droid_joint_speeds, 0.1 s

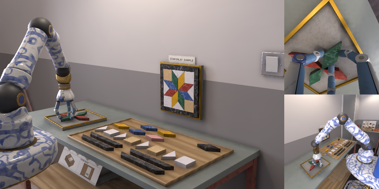R joints -30 38 11 97 -10 45 -62, 448 299 35, 0 -1 -100, -31 95 -1, 40, tips 0 -30 147, 25 14 146, -23 12 146. Torso joints 538. Base. Camera -325 -1110 491, 67 71 -22, 73 -69 -2

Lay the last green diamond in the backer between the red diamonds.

[0.01, 0.07, -0.01, -0.04, -0.01, -0.03, -0.01, 0.82, 0.000, 0.000, 0.000, 0.000, 0.000, 0.000, 0.000, 0.000, 0.000, 0.000, 0.000, 0.000, 0.00]
